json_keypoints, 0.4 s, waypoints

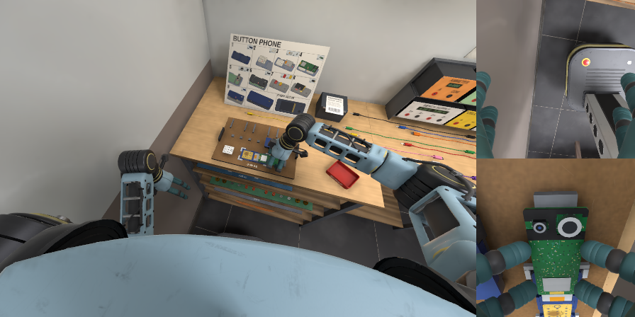R 460 -91 864, 2 22 -98, -99 16 1, 36, tips 19 -26 110, 19 26 111, -19 23 108, -19 -23 108. L 289 292 853, 0 0 -100, 0 -100 0, 112, tips 19 66 131, 19 -66 131, -19 -66 131, -19 66 131. Base. Camera 119 8 1440, 50 6 -86, 12 -99 0
{"right": {"points": [457.4, -117.0, 981.5, 487.8, -95.7, 864.0, 432.5, -86.6, 864.7], "thumb": [18.7, -25.8, 110.1], "index": [18.6, 26.4, 110.8], "middle": [-18.6, 23.1, 107.7], "ring": [-18.6, -23.4, 107.8]}, "left": {"points": [289.3, 292.5, 973.0, 289.0, 226.6, 853.0, 289.0, 358.3, 853.0], "thumb": [18.6, 66.1, 131.0], "index": [18.6, -66.1, 131.0], "middle": [-18.6, -66.1, 131.0], "ring": [-18.6, 66.1, 131.0]}, "base": [0.0, 0.0, 0.000]}

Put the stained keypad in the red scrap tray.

{"right": {"points": [459.6, -99.2, 993.3, 490.0, -79.9, 875.5, 434.9, -70.8, 876.0], "thumb": [18.7, -25.6, 110.2], "index": [18.6, 26.2, 110.5], "middle": [-18.6, 25.2, 109.7], "ring": [-18.6, -25.0, 109.8]}, "left": {"points": [289.1, 292.4, 973.0, 288.9, 226.5, 853.0, 288.9, 358.2, 853.0]}}
